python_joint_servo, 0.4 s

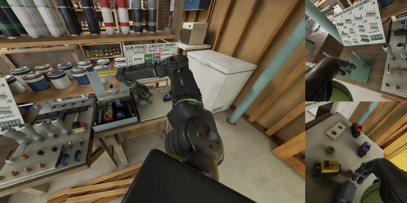R joints 115 66 -130 86 83 -106 148, 395 -534 915, 0 1 -100, -68 -73 -1, 44, tips 15 18 124, 24 76 125, 6 77 125, -9 40 65, -22 40 59. L joints 101 30 -68 85 67 -96 49, 574 137 1146, 0 0 -100, -100 0 0, 96, tips 15 12 123, 21 -106 124, 4 -106 125, -13 -107 122, -28 -104 102. Torso joints 378. Base. Head -61 40. Camera 64 -76 1357, 37 -67 -64, -88 -48 0
right.servo_j([2.012, 1.153, -2.261, 1.502, 1.441, -1.852, 2.576])
right.gripper.move(0.044)
right.move_thumb(0.015, 0.018, 0.124)
right.move_index(0.024, 0.076, 0.125)
right.move_middle(0.006, 0.077, 0.125)
right.move_ring(-0.009, 0.040, 0.065)
right.move_little(-0.022, 0.040, 0.059)
left.servo_j([1.769, 0.524, -1.182, 1.475, 1.172, -1.677, 0.856])
left.gripper.move(0.096)
left.move_thumb(0.015, 0.012, 0.123)
left.move_index(0.021, -0.106, 0.124)
left.move_middle(0.004, -0.106, 0.125)
left.move_ring(-0.013, -0.107, 0.122)
left.move_little(-0.028, -0.104, 0.102)
torso.move(0.378)
base.move(0.000, 0.000, 0.000)
head.move(-1.066, 0.697)

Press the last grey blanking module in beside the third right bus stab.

right.servo_j([1.967, 1.147, -2.260, 1.497, 1.438, -1.811, 2.594])
right.gripper.move(0.020)
right.move_thumb(0.017, 0.037, 0.120)
right.move_index(0.023, 0.066, 0.124)
right.move_middle(0.006, 0.066, 0.123)
right.move_ring(-0.010, 0.040, 0.063)
right.move_little(-0.021, 0.040, 0.057)
left.servo_j([1.769, 0.525, -1.181, 1.476, 1.172, -1.677, 0.856])
